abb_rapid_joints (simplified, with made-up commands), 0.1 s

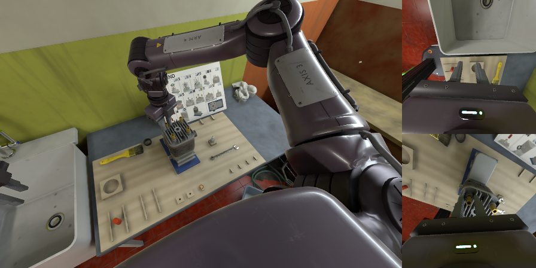R joints 110 19 -116 83 -73 21 123, 544 -101 1038, 0 0 -100, 48 -88 0, 24. L joints 131 57 -137 100 -75 18 29, 477 362 1053, 0 0 -100, 99 -13 0, 30. Torso joints 795. Base. Head -28 52. Camera 123 -34 1499, 54 -29 -79, -47 -88 0
T_ROB_R: MoveAbsJ [110.5,19.4,-116.4,82.9,-73.1,21.2,123.5], v10, fine, tool0;
T_ROB_R: g_MoveTo 23.6;
T_ROB_L: MoveAbsJ [131.0,57.5,-137.4,100.1,-75.2,18.1,29.1], v10, fine, tool0;
T_ROB_L: g_MoveTo 29.9;
Set_torso [794.8];
Set_base [0.0,0.0,0.0];
Set_head [-28.1,52.0];

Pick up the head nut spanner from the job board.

T_ROB_R: MoveAbsJ [111.3,19.4,-116.0,83.0,-73.9,21.8,123.4], v40, fine, tool0;
Set_base [-0.1,-0.1,0.0];
